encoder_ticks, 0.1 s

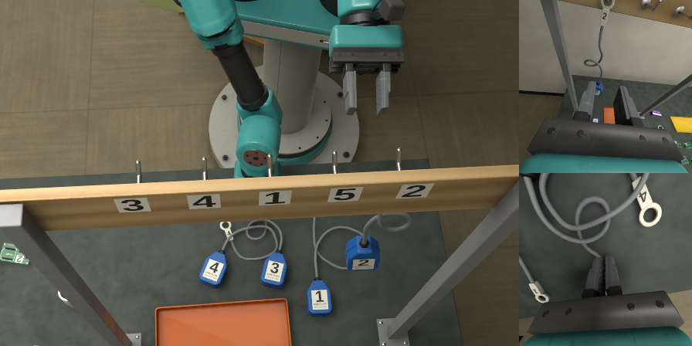R joints -21 54 115 -77 22 85, 607 12 18, 22 3 -98, 15 -99 0, 5. L joints -21 13 106 -111 40 -77, 676 170 593, 95 20 -25, 20 -98 -2, 31. Camera 1169 107 1379, -42 -7 -91, -20 98 2
1809,2660,3361,1172,2295,3013,5,1806,2198,3250,784,2501,1173,31

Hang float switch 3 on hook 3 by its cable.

1789,2656,3384,1143,2294,3066,0,1806,2198,3250,784,2501,1173,31
